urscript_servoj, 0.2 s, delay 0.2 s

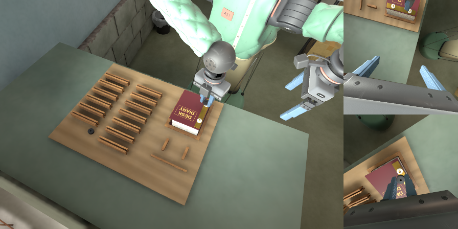R joints 123 13 -114 105 119 -69 84, 657 133 946, 0 0 -100, 9 100 0, 21. L joints 129 71 -106 119 -62 90 -30, 605 357 1074, 5 -24 -97, -98 -19 0, 110. Torso joints 494. Base. Camera 1087 260 1530, -45 -29 -85, -57 82 2
servoj([2.1443, 0.2272, -1.9881, 1.8267, 2.0694, -1.1994, 1.4745]) # right
rq_move(206) # right
servoj([2.2531, 1.2418, -1.8566, 2.0857, -1.0900, 1.5654, -0.5222]) # left
rq_move(0) # left
set_torso([0.494])
set_base([0.000, 0.000, 0.0000])

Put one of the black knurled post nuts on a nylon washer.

servoj([2.1391, 0.2247, -1.9905, 1.8270, 2.0642, -1.1941, 1.4773]) # right
rq_move(255) # right
servoj([2.2528, 1.2428, -1.8568, 2.0854, -1.0901, 1.5653, -0.5234]) # left
set_base([0.000, 0.000, 0.0005])
